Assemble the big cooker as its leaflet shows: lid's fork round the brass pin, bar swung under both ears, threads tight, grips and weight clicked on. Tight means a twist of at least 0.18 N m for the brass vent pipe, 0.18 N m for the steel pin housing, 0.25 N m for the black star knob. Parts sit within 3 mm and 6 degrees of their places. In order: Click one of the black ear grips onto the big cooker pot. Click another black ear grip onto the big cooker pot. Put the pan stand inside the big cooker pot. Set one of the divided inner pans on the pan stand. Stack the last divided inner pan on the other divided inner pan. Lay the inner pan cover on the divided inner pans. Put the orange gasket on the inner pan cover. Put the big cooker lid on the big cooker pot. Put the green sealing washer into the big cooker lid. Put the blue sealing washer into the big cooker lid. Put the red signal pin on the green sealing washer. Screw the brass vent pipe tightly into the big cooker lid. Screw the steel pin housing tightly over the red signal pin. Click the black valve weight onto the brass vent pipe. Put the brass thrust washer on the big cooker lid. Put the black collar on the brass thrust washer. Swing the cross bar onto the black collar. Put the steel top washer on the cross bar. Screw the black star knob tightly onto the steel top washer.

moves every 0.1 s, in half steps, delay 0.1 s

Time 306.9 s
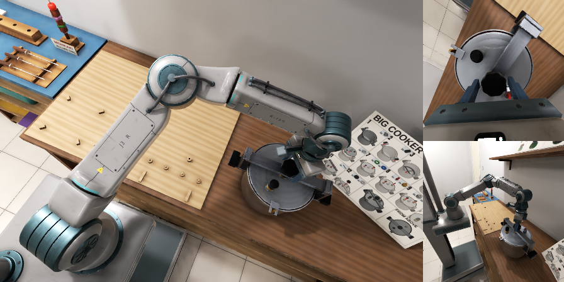C562 R578661311500600499472501596064e492594329

R488434495
R476428492500500500511e476466494
R458432486e463462501
R447444483500500500503e453460505
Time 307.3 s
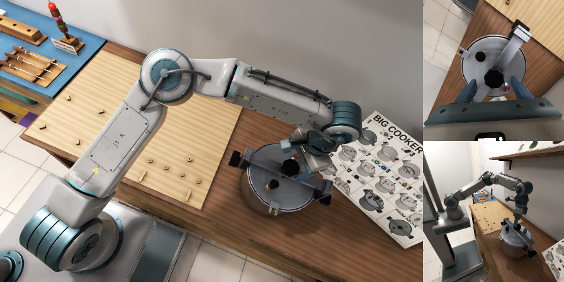C562 R575647310501600500472501596077e487587328

R453462483
R471478489
R488492495
R496498498
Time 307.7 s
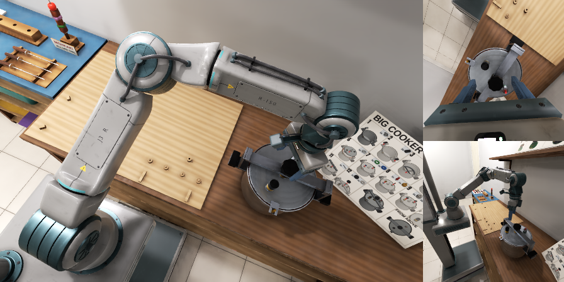C562 R567640307501600500472500596080e480582328

hold
hold
hold
hold
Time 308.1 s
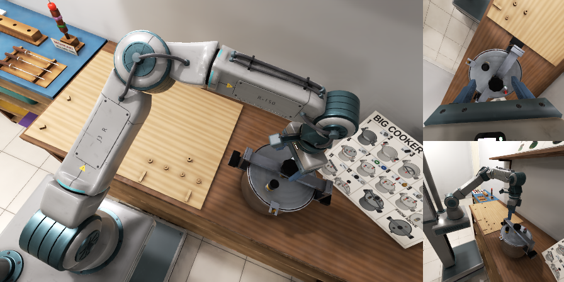C562 R566640307501600500472501596080e480582328

hold
hold
hold
hold
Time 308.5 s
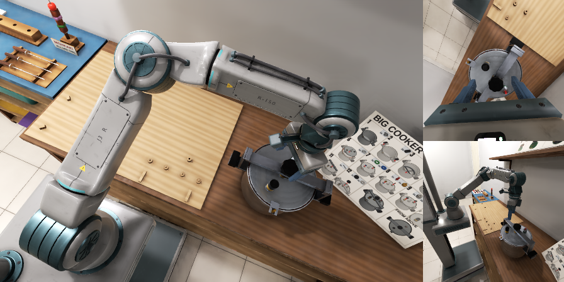C562 R566640307501600500472501596080e480582328

done
